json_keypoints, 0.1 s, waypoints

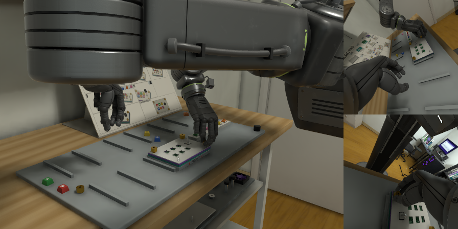R 354 -2 50, 0 0 -100, -90 43 0, 8, tips 13 28 105, 19 49 105, 5 49 105, -9 34 55, -18 33 50. L 443 243 139, 0 0 -100, -34 94 0, 21, tips 13 -22 104, 20 -57 105, 5 -56 106, -8 -34 55, -18 -33 50. Base. Camera -41 673 361, 58 -76 -30, -79 -61 3
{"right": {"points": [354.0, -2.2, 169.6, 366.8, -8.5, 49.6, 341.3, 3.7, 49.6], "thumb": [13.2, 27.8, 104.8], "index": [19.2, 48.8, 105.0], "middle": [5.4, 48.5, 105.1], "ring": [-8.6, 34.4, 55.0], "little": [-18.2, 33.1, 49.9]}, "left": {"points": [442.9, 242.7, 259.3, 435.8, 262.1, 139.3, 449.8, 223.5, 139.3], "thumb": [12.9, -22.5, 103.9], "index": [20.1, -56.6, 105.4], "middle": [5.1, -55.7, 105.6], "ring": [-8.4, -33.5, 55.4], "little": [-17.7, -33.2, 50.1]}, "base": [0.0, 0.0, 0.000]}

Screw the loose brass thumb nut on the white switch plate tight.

{"right": {"points": [354.1, -2.5, 169.2, 363.5, -6.9, 49.2, 345.5, 1.8, 49.2], "thumb": [17.3, 38.8, 100.7], "index": [17.0, 44.1, 103.2], "middle": [3.4, 41.5, 103.1], "ring": [-8.6, 34.5, 54.3], "little": [-17.3, 33.5, 49.0]}, "left": {"points": [442.9, 242.4, 259.2, 436.1, 262.4, 139.2, 449.9, 223.4, 139.1], "thumb": [12.6, -22.1, 104.0], "index": [21.3, -56.9, 105.2], "middle": [5.0, -55.7, 105.6], "ring": [-8.5, -33.6, 54.6], "little": [-18.2, -33.4, 48.5]}, "base": [0.9, 1.1, -0.001]}
